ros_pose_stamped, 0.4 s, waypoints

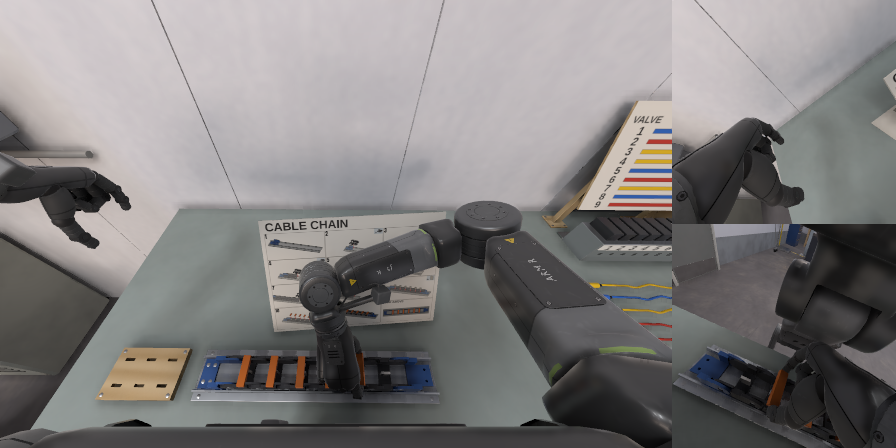R 159 -45 80, 6 -32 -94, -100 1 -6, 35, tips 14 11 125, 15 78 125, 7 45 63, -10 43 56, -22 42 51. L 339 401 334, 1 0 -100, -100 1 -1, 48, tips 15 -3 124, 15 -90 126, 7 -43 74, -10 -40 66, -22 -39 60. Base. Head 0 48. Camera 69 3 627, 67 0 -74, 0 -100 0
right_pose: {position: {x: 0.1586, y: -0.0449, z: 0.0803}, orientation: {x: 0.691, y: -0.703, z: 0.137, w: 0.094}}
right_gripper: {position: 0.0348}
right_thumb: {thumb_x: 0.0144, thumb_y: 0.0114, thumb_z: 0.1245}
right_index: {index_x: 0.0150, index_y: 0.0779, index_z: 0.1252}
right_middle: {middle_x: 0.0067, middle_y: 0.0446, middle_z: 0.0631}
right_ring: {ring_x: -0.0097, ring_y: 0.0430, ring_z: 0.0555}
right_little: {little_x: -0.0220, little_y: 0.0417, little_z: 0.0510}
left_pose: {position: {x: 0.3388, y: 0.4013, z: 0.3344}, orientation: {x: -0.704, y: 0.710, z: -0.001, w: 0.003}}
left_gripper: {position: 0.0483}
left_thumb: {thumb_x: 0.0150, thumb_y: -0.0032, thumb_z: 0.1245}
left_index: {index_x: 0.0149, index_y: -0.0899, index_z: 0.1257}
left_middle: {middle_x: 0.0065, middle_y: -0.0431, middle_z: 0.0743}
left_ring: {ring_x: -0.0102, ring_y: -0.0397, ring_z: 0.0659}
left_little: {little_x: -0.0217, little_y: -0.0387, little_z: 0.0596}
base: {forward: 0.0000, left: 0.0000, turn_left: 0.000}
head: {pan: -0.001, tilt: 0.837}

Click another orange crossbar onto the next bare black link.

right_pose: {position: {x: 0.1590, y: -0.0443, z: 0.0628}, orientation: {x: 0.685, y: -0.709, z: 0.138, w: 0.095}}
right_gripper: {position: 0.0195}
right_thumb: {thumb_x: 0.0164, thumb_y: 0.0424, thumb_z: 0.1185}
right_index: {index_x: 0.0184, index_y: 0.0487, index_z: 0.1174}
right_middle: {middle_x: 0.0067, middle_y: 0.0446, middle_z: 0.0630}
right_ring: {ring_x: -0.0098, ring_y: 0.0432, ring_z: 0.0552}
right_little: {little_x: -0.0217, little_y: 0.0417, little_z: 0.0510}
left_gripper: {position: 0.0484}
left_thumb: {thumb_x: 0.0151, thumb_y: -0.0035, thumb_z: 0.1245}
left_middle: {middle_x: 0.0066, middle_y: -0.0431, middle_z: 0.0744}
left_ring: {ring_x: -0.0103, ring_y: -0.0405, ring_z: 0.0663}
left_little: {little_x: -0.0214, little_y: -0.0387, little_z: 0.0596}
base: {forward: 0.0001, left: 0.0000, turn_left: 0.000}
head: {pan: 0.001, tilt: 0.837}
